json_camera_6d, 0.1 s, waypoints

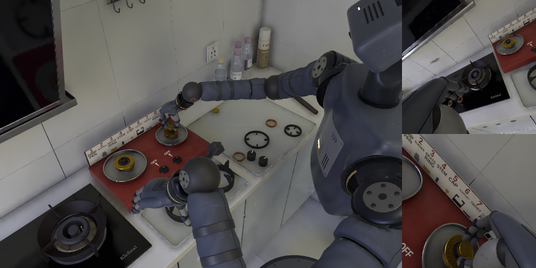R -122 -31 1385, 3 74 68, -86 -33 40, 23, tips 16 26 124, 24 65 125, 6 64 125, -10 43 56, -22 41 51. L -81 179 788, 2 74 67, 88 31 -37, 96, tips 15 12 123, 21 -106 124, 4 -106 125, -13 -107 122, -28 -104 102. Base. Camera 1026, -3 -74 -67
{"right": {"position": [-0.122, -0.031, 1.385], "rotation": [-0.513, 0.594, -0.620, -0.858, -0.326, 0.397], "gripper": 0.023, "thumb": [0.016, 0.026, 0.124], "index": [0.024, 0.065, 0.125], "middle": [0.006, 0.064, 0.125], "ring": [-0.010, 0.043, 0.056], "little": [-0.022, 0.041, 0.051]}, "left": {"position": [-0.081, 0.179, 0.788], "rotation": [0.480, -0.601, 0.639, 0.877, 0.309, -0.368], "gripper": 0.096, "thumb": [0.015, 0.012, 0.123], "index": [0.021, -0.106, 0.124], "middle": [0.004, -0.106, 0.125], "ring": [-0.013, -0.107, 0.122], "little": [-0.028, -0.104, 0.102]}, "base": [0.000, 0.000, 0.000]}

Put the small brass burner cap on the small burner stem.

{"right": {"position": [-0.121, -0.030, 1.386], "rotation": [-0.513, 0.594, -0.620, -0.858, -0.324, 0.399], "gripper": 0.033, "thumb": [0.015, 0.020, 0.124], "index": [0.024, 0.072, 0.125], "middle": [0.006, 0.071, 0.125], "ring": [-0.010, 0.042, 0.057], "little": [-0.021, 0.041, 0.052]}, "left": {"position": [-0.082, 0.178, 0.789], "rotation": [0.475, -0.602, 0.642, 0.880, 0.302, -0.367], "gripper": 0.096, "thumb": [0.015, 0.012, 0.123], "index": [0.021, -0.106, 0.124], "middle": [0.004, -0.106, 0.125], "ring": [-0.013, -0.107, 0.122], "little": [-0.028, -0.104, 0.102]}, "base": [0.000, 0.000, 0.000]}
